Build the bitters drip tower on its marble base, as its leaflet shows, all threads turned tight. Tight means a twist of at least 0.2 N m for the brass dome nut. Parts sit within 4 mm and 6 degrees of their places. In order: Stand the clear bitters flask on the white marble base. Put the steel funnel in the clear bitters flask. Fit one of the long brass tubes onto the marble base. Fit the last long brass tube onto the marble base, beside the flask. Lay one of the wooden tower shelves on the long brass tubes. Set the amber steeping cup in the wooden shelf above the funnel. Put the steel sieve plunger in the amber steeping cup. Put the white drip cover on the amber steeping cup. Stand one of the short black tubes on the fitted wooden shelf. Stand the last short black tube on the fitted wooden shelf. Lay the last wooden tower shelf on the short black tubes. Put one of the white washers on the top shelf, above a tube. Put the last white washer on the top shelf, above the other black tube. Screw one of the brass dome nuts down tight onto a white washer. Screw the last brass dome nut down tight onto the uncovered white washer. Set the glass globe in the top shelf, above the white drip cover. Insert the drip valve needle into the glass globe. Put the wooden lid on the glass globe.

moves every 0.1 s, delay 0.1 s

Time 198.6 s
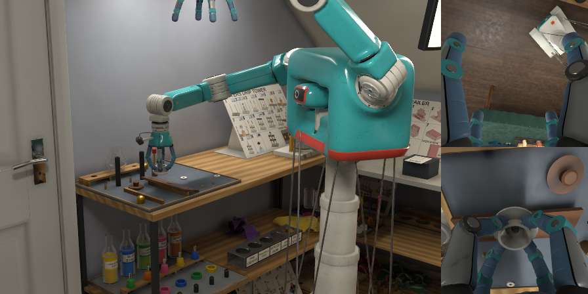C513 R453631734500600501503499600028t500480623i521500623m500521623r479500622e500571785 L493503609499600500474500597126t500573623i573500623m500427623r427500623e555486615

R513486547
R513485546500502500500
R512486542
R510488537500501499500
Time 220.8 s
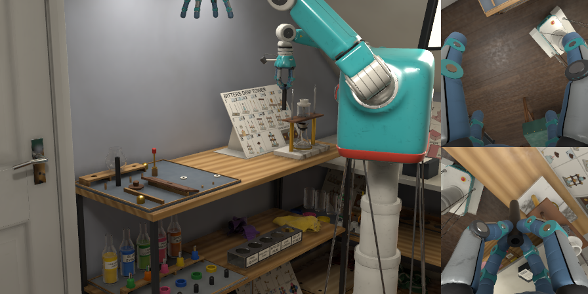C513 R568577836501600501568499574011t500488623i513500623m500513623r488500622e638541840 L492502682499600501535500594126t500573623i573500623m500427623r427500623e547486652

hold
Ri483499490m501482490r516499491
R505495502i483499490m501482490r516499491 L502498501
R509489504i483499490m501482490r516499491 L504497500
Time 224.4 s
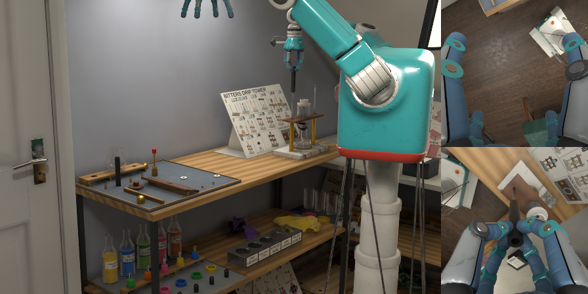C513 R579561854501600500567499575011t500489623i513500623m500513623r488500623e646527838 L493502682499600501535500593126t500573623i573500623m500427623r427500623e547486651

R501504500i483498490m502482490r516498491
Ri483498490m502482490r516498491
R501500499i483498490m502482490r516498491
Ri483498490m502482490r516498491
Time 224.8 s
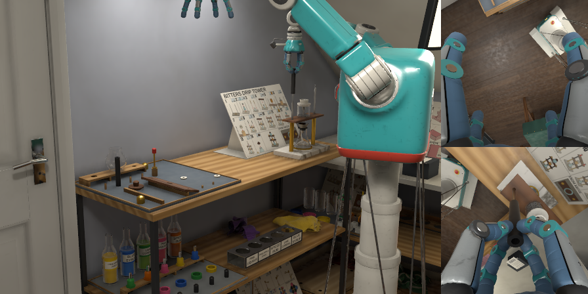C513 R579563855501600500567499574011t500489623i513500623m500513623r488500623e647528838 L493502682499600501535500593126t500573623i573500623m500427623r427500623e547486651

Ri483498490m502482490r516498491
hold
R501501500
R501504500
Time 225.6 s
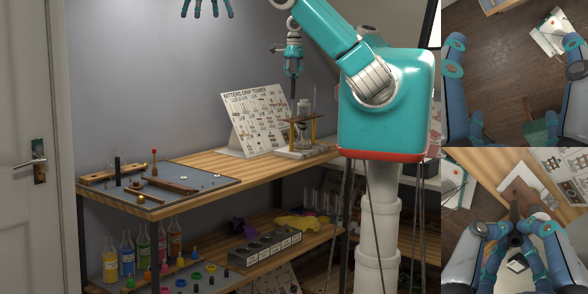C513 R579570854501600500567499574011t500489623i513500623m500513623r488500623e648529838 L493502682499600501535500593126t500573623i573500623m500427623r427500623e547486651

R501530499
R501530499500500500500
R501527499
R501522500
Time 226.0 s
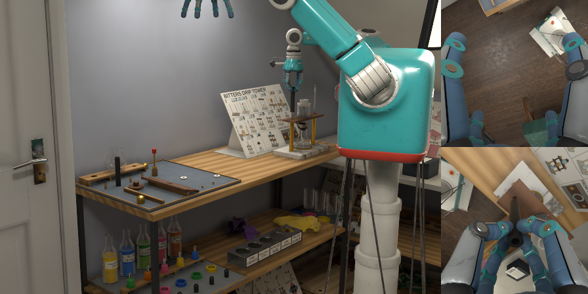C513 R579584854501600501567498575011t500489623i513500623m500513623r488500623e649532839 L493502682499600501535500593126t500573623i573500623m500427623r427500623e547486651

R501516500
R500510499
R500505499
hold
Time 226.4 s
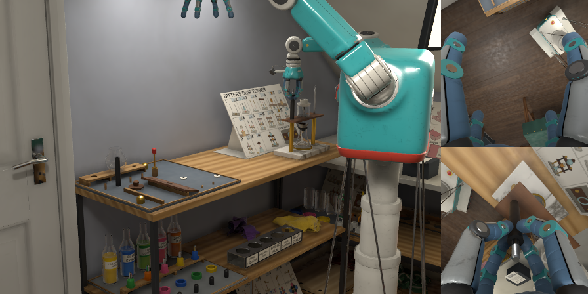C513 R579591854501600501567498575011t500489623i513500623m500513623r488500623e649535839 L493502682499600501535500593126t500573623i573500623m500427623r427500623e547486651

hold
R501499500t500508496i488500494m500488494r511500494
Rt500502499i497500499m500497499r503500499
Rt500499500i501500500m500501500r499500500
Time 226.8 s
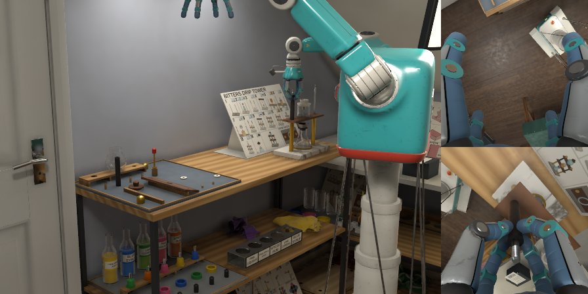C513 R579591854501600501567498575011t500488623i513500623m500514623r488500623e649535839 L493502682499600501535500593126t500573623i573500623m500427623r427500623e547486651

Rt500498500i502500500m500502500r498500500
Rt500497500i503500500m500503500r497500500
Rt500494500i505500500m500505500r495500500
Rt500493500i506500500m500506500r494500500
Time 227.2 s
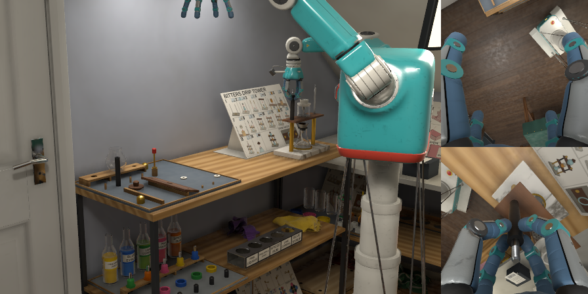C513 R579591854501600501567498575017t500485623i516500623m500516623r485500623e649535839 L493502682499600501535500593126t500573623i573500623m500427623r427500623e547486651

Rm500504500
hold
Rr498500500
R501497500
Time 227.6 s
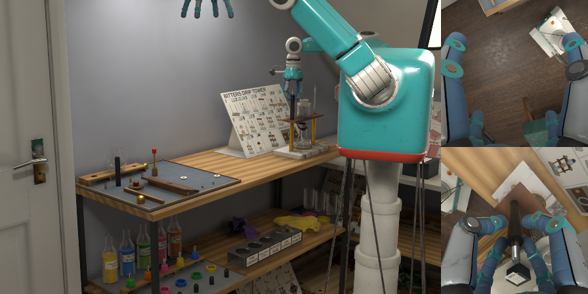C513 R579591854501600501567498575028t500479623i521500623m500521623r480500623e649535839 L493502682499600501535500593126t500573623i573500623m500427623r427500623e547486651

R501491499
R501483499
R500472499
R499466500t500496500i504500500m500504500r496500500
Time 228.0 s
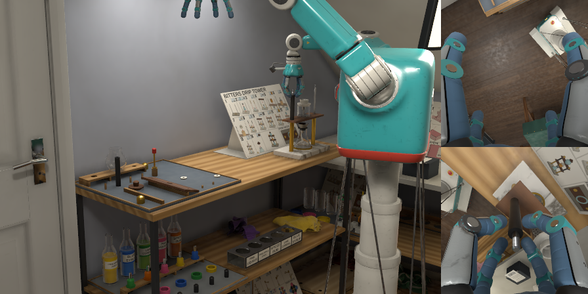C513 R579586854501600501567498575028t500479623i521500623m500521623r479500623e649534839 L493502682499600501535500593126t500573623i573500623m500427623r427500623e547486651

R496468499500501500500
R492476498500502500500
R485489497500502500500
R479502496500502499500
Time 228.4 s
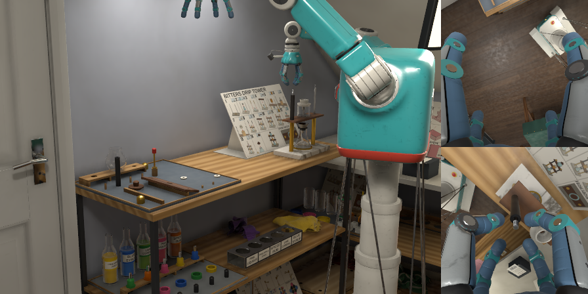C513 R576575854501600501568499573035t500475623i525500623m500524623r476500623e647532839 L493502682499600501535500593126t500573623i573500623m500427623r427500623e547486651

R473515494500503500500
R468525493500504500500
R466530493500505500500
R467533493500505500500
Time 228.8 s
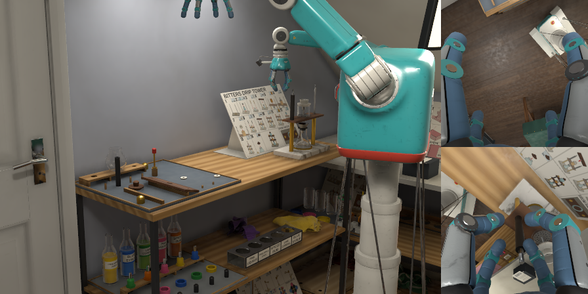C513 R563583851502600501571498570036t500475623i525500623m500525623r475500623e635536839 L493502682499600501535500593126t500573623i573500623m500427623r427500623e547486651

R471535494500504500500
R477534494500504501500
R484533496500504501500
R490530498500503501500
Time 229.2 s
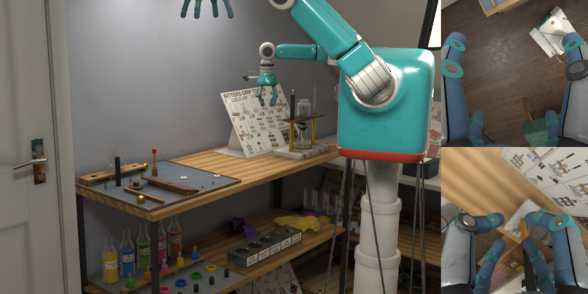C513 R551598849502600500576499565036t500475623i525500623m500525623r475500623e623544836 L492502682499600501535500594126t500573623i573500623m500427623r427500623e547486651

R496522499500502501500
R500513499
R501505499
R501500499
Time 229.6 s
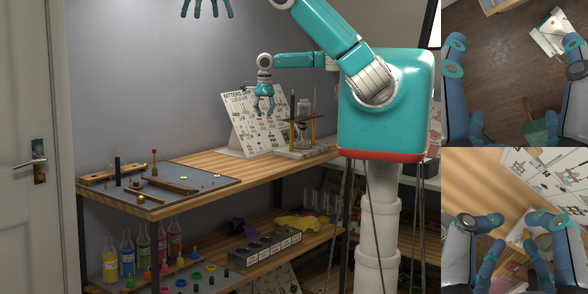C513 R549607849501600500578499563036t500475623i525500623m500525623r475500623e620549835 L493502682499600501535500594126t500573623i573500623m500427623r427500623e547486651

hold
hold
B500500501
B502500507
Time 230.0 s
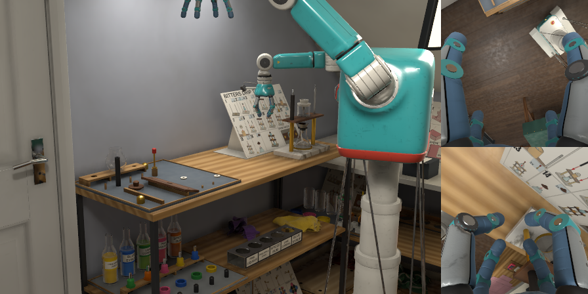C513 R549607849501600500578499563036t500475623i525500623m500525623r475500623e620549835 L493502682499600501535500594126t500573623i573500623m500427623r427500623e547486651

B505500516
B507500527
R499499499 B509501538
B512503547
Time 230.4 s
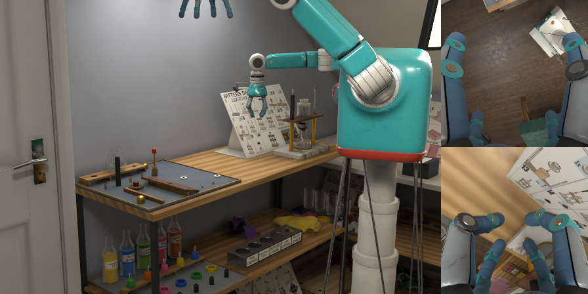C513 R539607845501600500574499567036t500475623i525500623m500525623r475500623e613549836 L492502676499600501530500595126t500573623i573500623m500427623r427500623e548486649

R499499499 L499499499 B515504553
L498500499 B517506559
R499499499 B519507563
L501498498 B521510561
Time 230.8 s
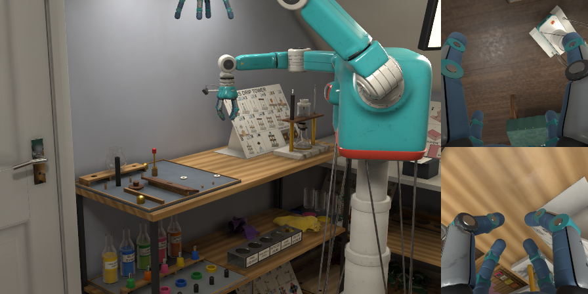C513 R505607828501600500560500580036t500475623i525500623m500525623r475500623e582550834 L492502653499600500511500599126t500573623i573500623m500427623r427500623e551486639

B522513556
B522515556
B523517556
B523520556
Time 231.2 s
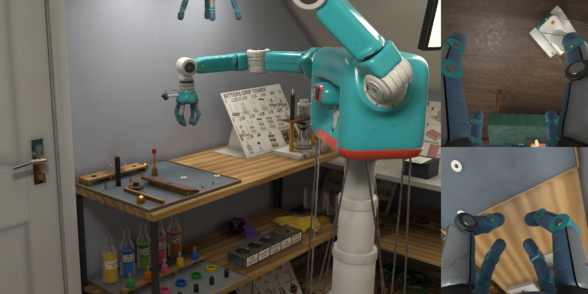C513 R467607799501600500539499592036t500475623i525500623m500525623r475500623e541550823 L496502626499600500487500599126t500573623i573500623m500427623r427500623e558486626

B523522556
B522525553
B520527548
B518529541
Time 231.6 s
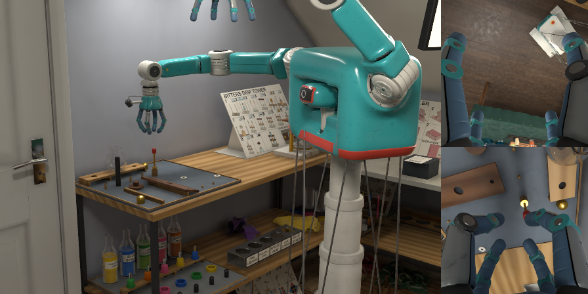C513 R438607764501600501517499599036t500475623i525500623m500525623r475500623e504550803 L505502601499600500465500594126t500573623i573500623m500427623r427500623e565486615

B516531534
B514533526
R501499501 B511535518
B508537509
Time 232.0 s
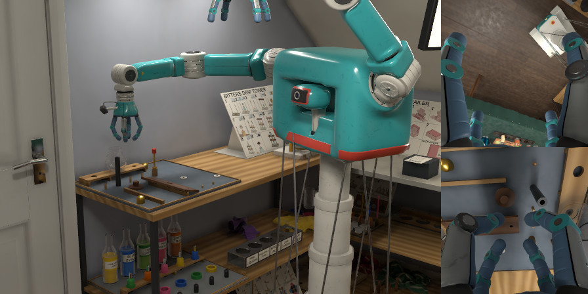C513 R421607736501600501501499600036t500475623i525500623m500525623r475500623e479550783 L513502585499600500451500587126t500573623i573500623m500427623r427500623e572486609

L501498502 B504538500
R502497502 B501539489
R502497504
R502498502
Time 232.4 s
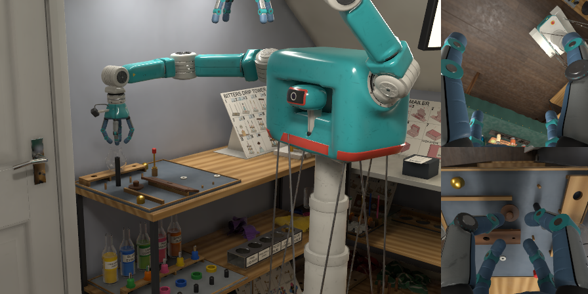C513 R417607728501600501498499600036t500475623i525500623m500525623r475500623e471549776 L514502581499600500448500585126t500573623i573500623m500427623r427500623e572486606

hold
R501499499500500500500
hold
hold
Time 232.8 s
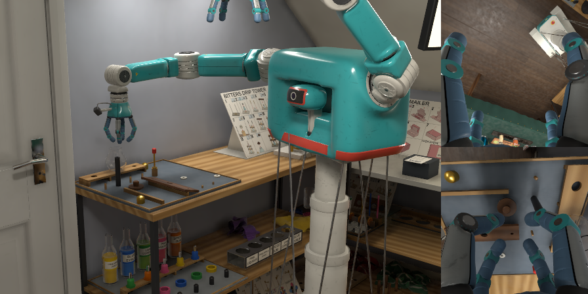C513 R419607732501600501500499600036t500475623i525500623m500525623r475500623e473549779 L512502583499600500450500586126t500573623i573500623m500427623r427500623e570486607

hold
hold
hold
R501499501 B500500500
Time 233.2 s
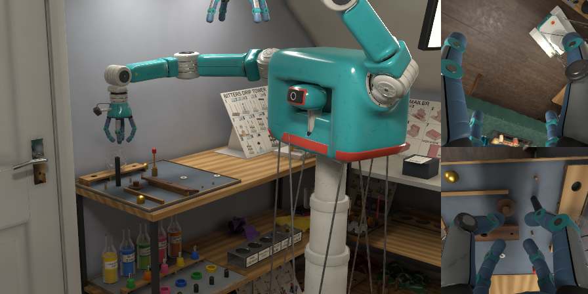C513 R418607732501600501500499600036t500475623i525500623m500525623r475500623e473550779 L512502583499600500450500586126t500573623i573500623m500427623r427500623e570486607

R498501506
R494505513
R492509518 L503498500
R491512527
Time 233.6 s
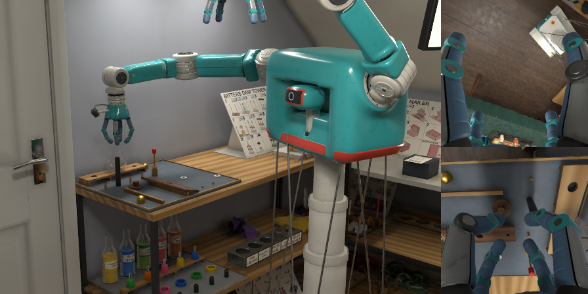C513 R416609735501600501500499600036t500475623i525500623m500525623r475500623e473550780 L510503583499600500450500587126t500573623i573500623m500427623r427500623e569486606

R491515527
R492515521 L498499501
R496515511 L497500500
R499512504
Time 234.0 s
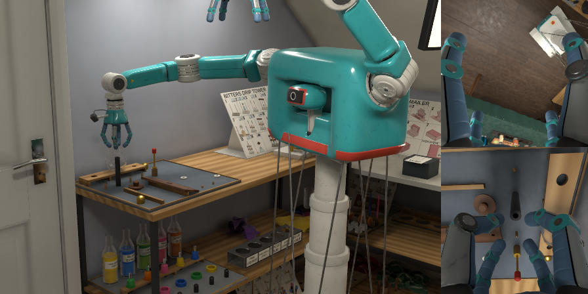C513 R413616746501600501500499600036t500475623i525500623m500525623r475500623e474553782 L512502583499600500450500586126t500573623i573500623m500427623r427500623e570486606

R501506501
hold
R501499501
hold
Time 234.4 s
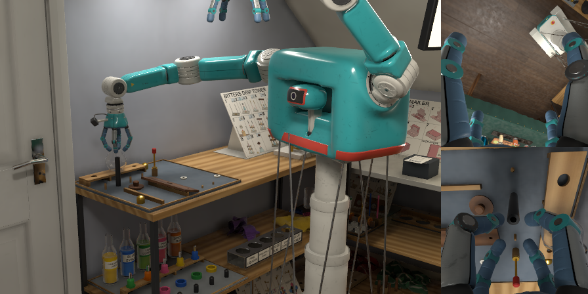C513 R413619746501600501500499600036t500475623i525500623m500525623r475500623e474554781 L512502583499600500450500586126t500573623i573500623m500427623r427500623e570486607

hold
R501503500
R501509500
R501516500
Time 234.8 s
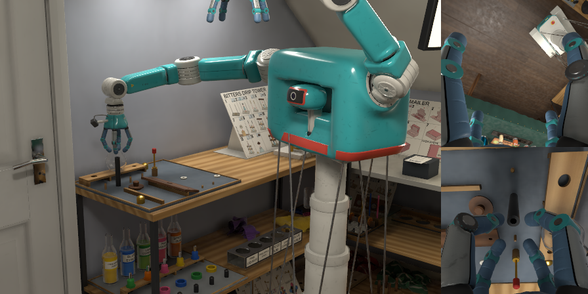C513 R413620746501600501500499600036t500475623i525500623m500525623r475500623e474555781 L512502583499600500450500586126t500573623i573500623m500427623r427500623e570486607

R501519499500501500500t500504500i496500500m500495500r504500500
R501516499t500505500i495500500m500494500
R501510500r504500500
R501504500t500505500i495500500m500494500r505500500
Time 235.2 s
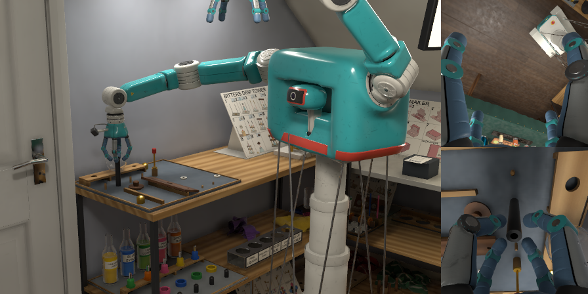C513 R413628745501600501501499600028t500479623i522500623m500521624r478500623e474558780 L512502583499600500450500586126t500573623i573500623m500427623r427500623e570486607

Rt500505500i495500500m500494500r505500500
Ri495500500m500494500r505500500
Rt500505500i495500500m500494499r505500500
Rt500505500i495500500m500494499r505500500
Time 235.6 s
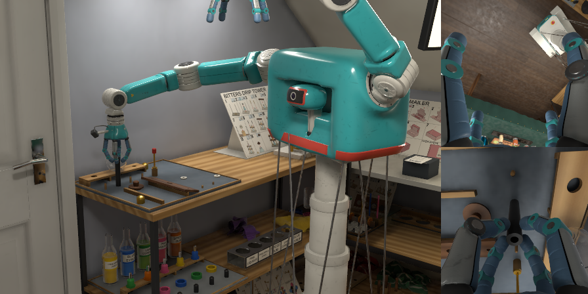C513 R413629745501600501501499600017t500484623i517500623m500515624r483500623e474559779 L512502583499600500450500586126t500573623i573500623m500427623r427500623e570486607

Rt500501500i495500500m500498500r505500500
Rt500499500i499500500r505500500
Rt500504498i495500497m500494497r504500498
Rt500510496i488500494m500487493r511500494
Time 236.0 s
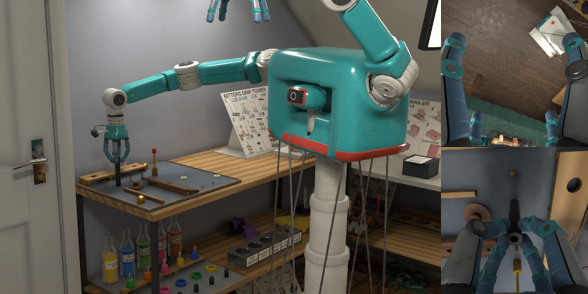C513 R413628745501600501501499600016t500484624i515500624m500514624r486500624e474559779 L512502583499600500450500586126t500573623i573500623m500427623r427500623e570486607

Rt500514493i482500490m500481489r516500490
Rt500514493i481500490m500481489r517500490
R501493500i482500490
R501486501
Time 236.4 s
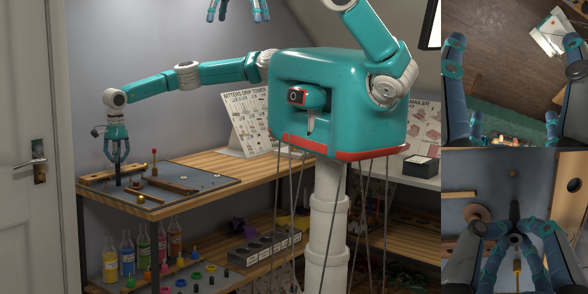C513 R413628745501600501501499600011t500487623i513500623m500512623r488500623e474559779 L512502583499600500450500586126t500573623i573500623m500427623r427500623e570486607

R502473502i483500490
R503463503t500512493
R504455507
R507452512500501500500
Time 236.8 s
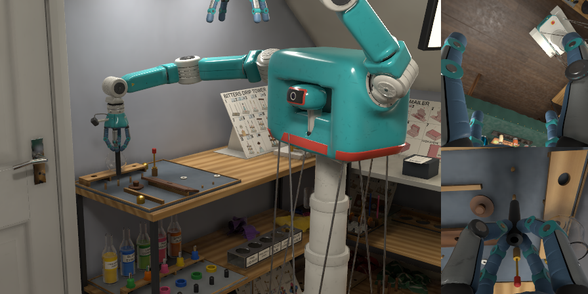C513 R413616746500600501501499600011t500487623i513500623m500512623r488500623e474554782 L512502583499600500450500586126t500573623i573500623m500427623r427500623e570486607

R510451518
R512453522500501500500
R513454524
R514455524500501500500
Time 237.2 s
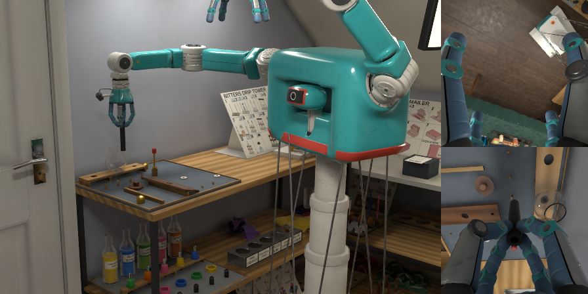C513 R418596754500600501502499600011t500487623i513500623m500512623r488500623e478544791 L512502583499600500450500586126t500573623i573500623m500427623r427500623e570486607

R514455524500502500500
R514456524
R513456524
R513456524500501500500
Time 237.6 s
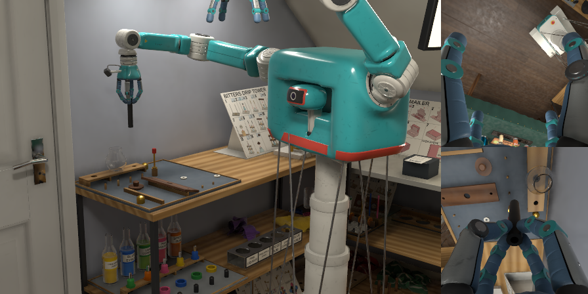C513 R423577764500600501504499600011t500487623i513500623m500512623r488500623e485535799 L512502583499600500450500586126t500573623i573500623m500427623r427500623e570486607

R514455524
R514455524500501499500
R514455524500501499500
R513457524500501500500
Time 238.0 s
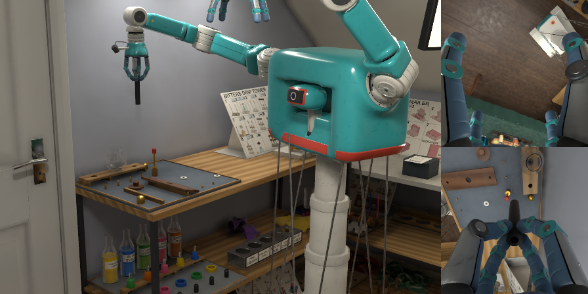C513 R429558775500600501506499600011t500487623i513500623m500512623r488500623e490528804 L512502583499600500450500586126t500573623i573500623m500427623r427500623e570486607

R511464520500501500500
R509471516e508487502
R507476513e509482501
R506481509500501500500e509484501
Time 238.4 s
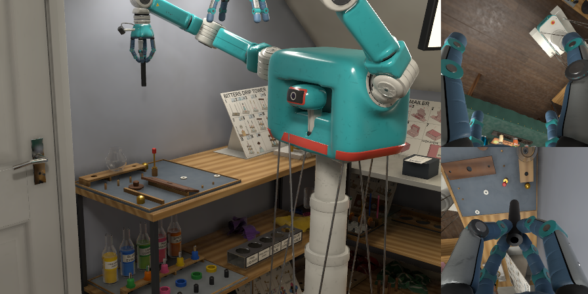C513 R433544783500600500507500600011t500487623i513500623m500512623r488500623e494523806 L512502583499600500450500586126t500573623i573500623m500427623r427500623e570486607

R505487507e506489501
R503493504
hold
hold
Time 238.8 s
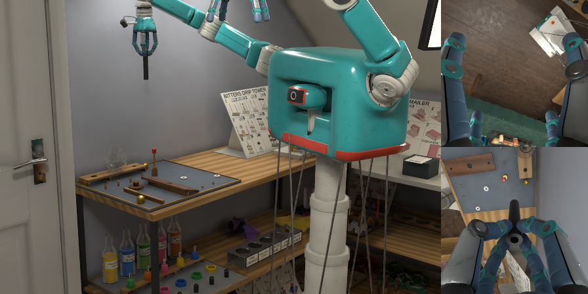C513 R435540785500600500508500600011t500487623i513500623m500512623r488500623e496518806 L512502583499600500450500586126t500573623i573500623m500427623r427500623e570486607

hold
R500499500 B500501499
B498501493
B495501484
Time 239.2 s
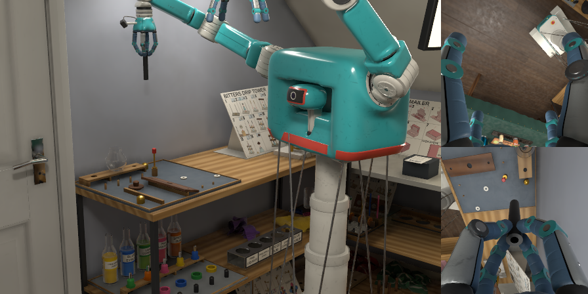C513 R435540785500600500508500600011t500487623i513500623m500512623r488500623e496518806 L511502583499600500450500587126t500573623i573500623m500427623r427500623e570486607

B492500476
R504498503 L503497503 B490499468
R503498502 L502498502 B487498458
B484497448
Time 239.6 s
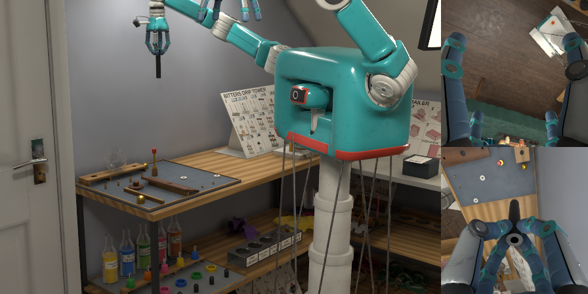C513 R448540799500600500517500599011t500487623i513500623m500512623r488500623e508518813 L506502592499600500458500591126t500573623i573500623m500427623r427500623e567486609

R501499501 L500499501 B483496439
R502498502 B481495429
L500499501 B479493421
B478492410
